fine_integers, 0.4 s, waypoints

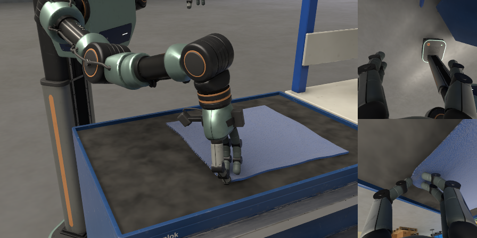R 660 -508 979, 19 7 -98, 4 100 8, 17, tips 0 -19 145, 12 17 146, -12 15 147. L 313 326 1220, 0 0 -100, 0 -100 0, 126, tips 0 75 145, 12 -74 147, -12 -74 147. Camera 784 -1106 1350, -33 86 -39, 94 35 -1
65986,-50809,97900,634,29526,1159,1744,0,-1885,14544,1152,1669,14631,-1152,1471,14692,31317,32648,122008,-31415,5,23,12610,0,7515,14544,1151,-7410,14652,-1152,-7410,14652

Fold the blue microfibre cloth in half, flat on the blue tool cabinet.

65929,-49988,97462,623,29561,1293,273,0,-1118,14541,1152,982,14688,-1151,574,14688,31375,32590,121998,-31415,7,12,12610,0,7516,14544,1152,-7410,14652,-1152,-7410,14652
